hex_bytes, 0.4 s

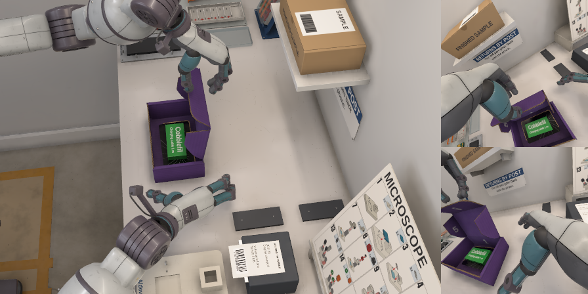R -73 1056 658, -15 62 77, 98 -1 19, 119, tips 22 -34 140, 30 149 141, 5 150 141. L -42 884 831, -15 99 -3, -97 -16 -19, 35, tips 21 -30 153, 30 -85 155, 6 -86 155. Base. Camera 1132, 0 81 59, 100 0 0

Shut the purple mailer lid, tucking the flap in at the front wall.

819758B3D79C8E6842000800800800800800800800800800800800800800800800B49800800800800800800800800800800800800
